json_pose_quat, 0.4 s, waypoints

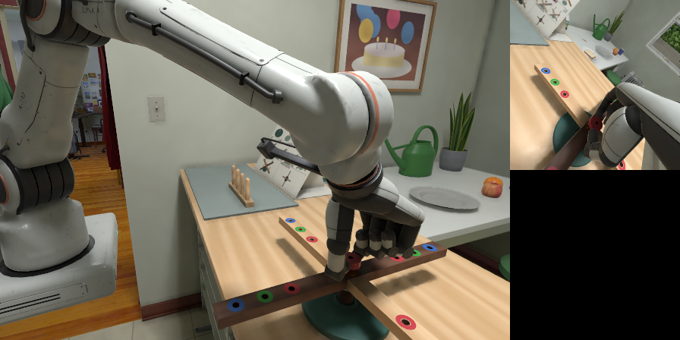R 559 -395 86, -1 1 -100, 96 27 -1, 13, tips 24 41 154, 25 90 156, 9 62 99, -14 57 89, -30 56 80. Base. Camera 247 -666 367, 42 86 -28, 90 -43 1
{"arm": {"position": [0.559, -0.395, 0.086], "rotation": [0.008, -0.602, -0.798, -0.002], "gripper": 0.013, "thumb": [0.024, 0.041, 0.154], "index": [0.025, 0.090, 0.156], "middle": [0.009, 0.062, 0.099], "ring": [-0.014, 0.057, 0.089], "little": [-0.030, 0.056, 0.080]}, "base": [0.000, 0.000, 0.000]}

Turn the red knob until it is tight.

{"arm": {"position": [0.557, -0.395, 0.088], "rotation": [-0.002, -0.789, -0.615, 0.001], "gripper": 0.000, "thumb": [0.025, 0.046, 0.152], "index": [0.026, 0.084, 0.154], "middle": [0.009, 0.062, 0.092], "ring": [-0.014, 0.058, 0.083], "little": [-0.030, 0.058, 0.075]}}
